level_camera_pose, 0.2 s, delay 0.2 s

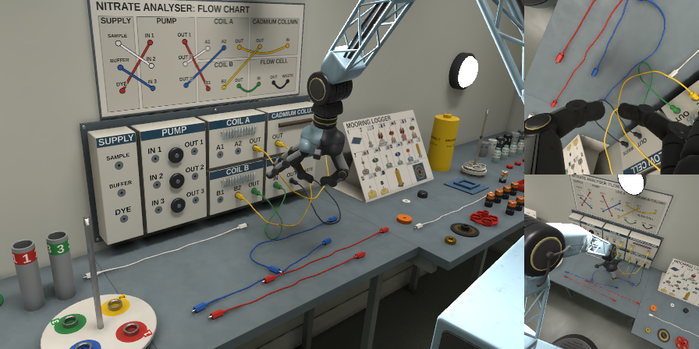R 164 450 1095, -1 98 19, -95 -7 29, 17, tips 0 -21 158, 30 125 157, 0 19 160, -30 124 157. Base. Camera 652, 1 37 93, 100 -3 0
R541612524499598519405493529017t500500500i500500500m500500500r500500500 B500500500

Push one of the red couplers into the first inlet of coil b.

R558628512508598516430495571017
